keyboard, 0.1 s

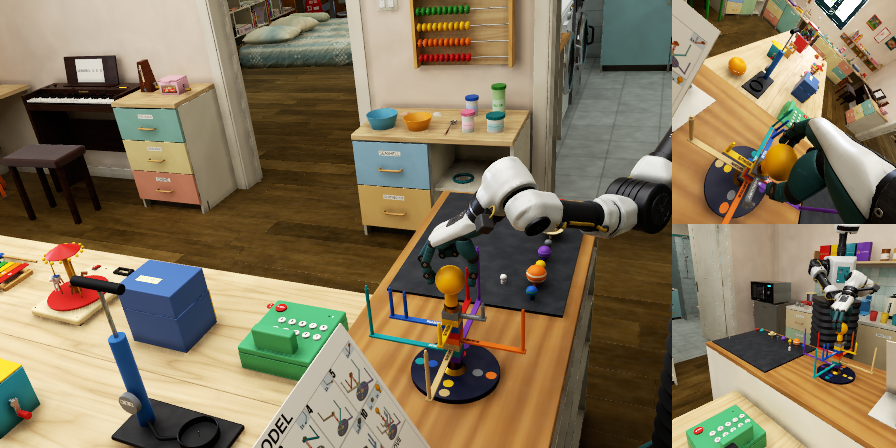R 131 660 987, 0 100 0, -91 1 42, 60, tips 15 10 125, 24 84 126, 7 84 126, -10 41 61, -21 40 55. Base. Camera 894, -6 46 88, 99 13 0

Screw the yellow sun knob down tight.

> q11 little 0 -1 1
